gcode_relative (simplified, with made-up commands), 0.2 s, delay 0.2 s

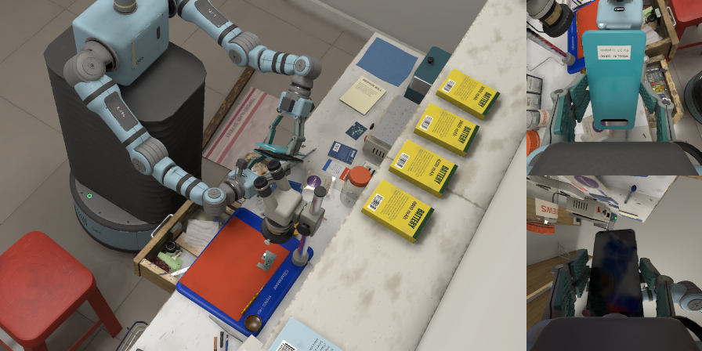R 586 -61 116, 27 96 -8, -94 24 -26, 75. L 580 -26 155, 14 -70 -70, -93 15 -34, 75. Camera 1025 -1138 1739, -23 52 -83, 85 52 10

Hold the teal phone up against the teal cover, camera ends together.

T1 G91 G1 X0.0 Y0.0 Z0.0 A0.0 B0.0 C0.0 S65.1
T2 G91 G1 X0.6 Y-2.0 Z-1.8 A0.0 B0.0 C0.0 S65.7
